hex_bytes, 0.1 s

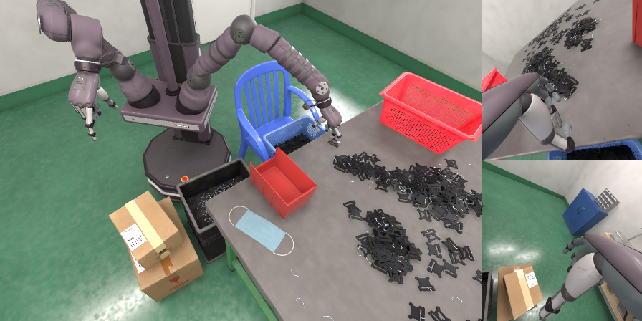R -419 561 589, 0 100 0, -18 0 -98, 82, tips 15 -25 137, 15 109 141, 7 35 80, -9 32 70, -22 32 63. L 382 861 813, -1 100 0, -74 -1 68, 29, tips 15 -11 122, 15 -74 123, 7 -35 80, -9 -32 70, -22 -32 63. Camera 1649, 0 79 61, 100 0 0

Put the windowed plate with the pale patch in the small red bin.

8008008008008008004818008008008008008008008008008008008008008008007607CC8A38077F57F4BED800800800800800800800800800800800800800800800
